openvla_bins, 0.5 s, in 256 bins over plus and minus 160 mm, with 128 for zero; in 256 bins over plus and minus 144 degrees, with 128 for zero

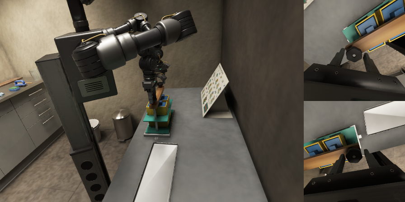R 6 -12 1001, 13 89 44, -28 46 -85, 58. L 56 -124 1213, 12 89 44, -83 34 -45, 57. Base. Camera 1486, -13 -89 -44

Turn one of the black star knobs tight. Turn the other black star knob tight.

128 128 129 121 79 103 134 129 128 128 121 79 104 133 128 128 128
